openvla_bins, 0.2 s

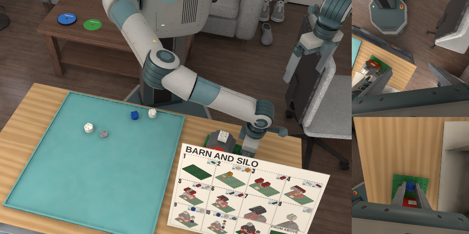R 252 153 1217, -4 63 78, -38 71 -59, 30. L 439 -151 1135, -6 61 79, 91 -29 29, 128. Base. Camera 1064, 6 -61 -79

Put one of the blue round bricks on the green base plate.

128 129 129 129 126 129 0 128 128 128 128 128 128 255 128 128 128
